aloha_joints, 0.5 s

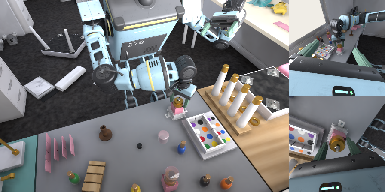R joints 111 8 -77 86 -102 101 132, 506 20 90, -1 0 -100, -83 -55 0, 60. L joints 49 48 29 144 -76 76 -22, 376 236 325, 52 -82 -27, -84 -42 -34, 110. Torso joints 333. Base. Camera 951 -308 737, -62 22 -75, 35 94 -2
[0.849, 0.839, 0.511, 2.510, -1.323, 1.323, -0.384, 1.00, 1.933, 0.134, -1.337, 1.500, -1.777, 1.758, 2.308, 0.55, 0.333, 0.000, 0.000, 0.000]

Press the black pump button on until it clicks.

[0.849, 0.839, 0.512, 2.510, -1.322, 1.324, -0.384, 1.00, 1.989, 0.136, -1.352, 1.502, -1.726, 1.760, 1.693, 0.55, 0.333, 0.000, 0.000, 0.000]
